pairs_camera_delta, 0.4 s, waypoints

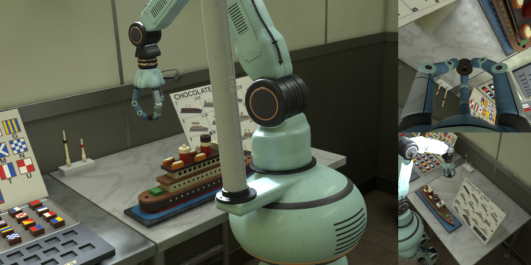R -147 -57 1478, 5 95 31, -49 30 -82, 26, tips 0 -21 146, 19 10 146, -19 10 146. Base. Camera 1430, -6 -95 -30

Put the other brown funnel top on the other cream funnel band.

position x=+82 y=+37 z=-110 rotation rx=-1.3 ry=-6.9 rz=-2.3 grip=-15 thumb thumb_x=+0 thumb_y=+10 thumb_z=-4 index index_x=-13 index_y=-7 index_z=-6 middle middle_x=+12 middle_y=-8 middle_z=-6 | base forward=+0 left=+0 turn_left=+0.0
